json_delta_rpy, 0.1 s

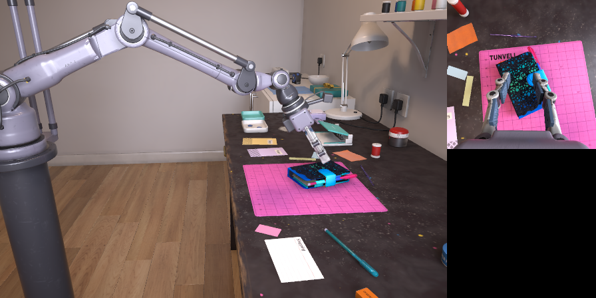R 756 120 78, 53 -6 -85, -12 -99 0, 46. Camera 462 -778 416, 2 94 -33, 100 -3 -2

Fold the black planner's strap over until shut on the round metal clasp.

{"arm": {"position": {"x": -7.1, "y": -0.9, "z": 16.6}}}
